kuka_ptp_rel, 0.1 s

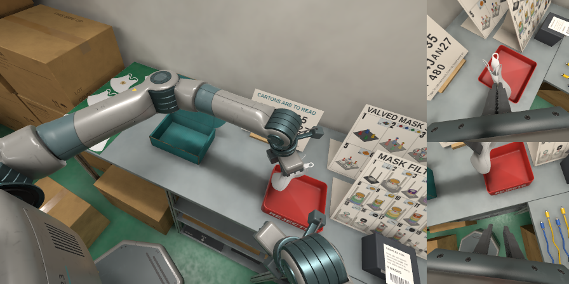R joints 108 59 -95 131 95 -80 68, 500 -247 161, 20 15 -97, 9 -99 -14, 31. L joints 95 3 -84 75 77 -81 49, 722 -130 167, 34 -18 -92, -41 -91 3, 3. Torso joints 658. Base. Camera 296 -205 750, 42 43 -80, 77 -63 7

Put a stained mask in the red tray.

R: PTP_REL {A1 0.26, A2 -0.07, A3 0.13, A4 -0.11, A5 0.34, A6 -0.20, A7 -0.04}
L: PTP_REL {A1 -0.50, A2 -2.86, A3 -0.29, A4 -5.03, A5 0.06, A6 1.74, A7 -3.83}
L: GRIP(5.1)
SET_torso({t1 -2.5})
